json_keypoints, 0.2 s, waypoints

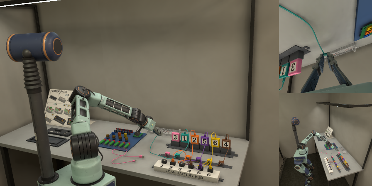R 726 122 916, 74 -5 -67, 6 100 0, 14. Base. Camera -632 -895 1644, 73 63 -26, 64 -77 -6
{"arm": {"points": [637.3, 127.8, 995.9, 725.4, 105.4, 915.7, 727.5, 139.3, 915.8]}, "base": [0.0, 0.0, 0.000]}

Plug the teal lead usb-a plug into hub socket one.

{"arm": {"points": [624.7, 95.8, 1051.9, 707.6, 92.6, 964.6, 705.8, 112.5, 964.5]}}
